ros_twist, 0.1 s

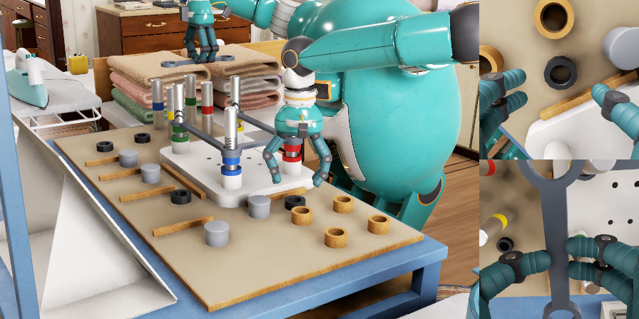R 383 -157 234, 1 0 -100, -1 100 0, 12, tips 0 -16 129, 12 13 130, -12 13 130. L 373 233 78, 0 0 -100, 84 -55 0, 59, tips 0 39 145, 12 -38 147, -12 -38 146. Base. Camera 1012 1100 516, -47 -81 -35, -86 51 0

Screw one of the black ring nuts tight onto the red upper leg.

right_twist: {linear: {x: -0.012, y: 0.010, z: -0.048}, angular: {x: 0.00, y: 0.00, z: 0.00}}
right_gripper: {position: 0.000}
right_thumb: {thumb_x: 0.000, thumb_y: 0.000, thumb_z: 0.000}
right_index: {index_x: 0.000, index_y: 0.000, index_z: 0.000}
right_middle: {middle_x: 0.000, middle_y: 0.000, middle_z: 0.000}
left_twist: {linear: {x: 0.000, y: 0.000, z: 0.000}, angular: {x: 0.00, y: 0.00, z: 0.00}}
left_gripper: {position: 0.060}
left_thumb: {thumb_x: 0.000, thumb_y: 0.000, thumb_z: 0.000}
left_index: {index_x: 0.000, index_y: 0.000, index_z: 0.000}
left_middle: {middle_x: 0.000, middle_y: 0.000, middle_z: 0.000}
cmd_vel: {linear: {x: 0.000, y: 0.000}, angular: {z: 0.00}}
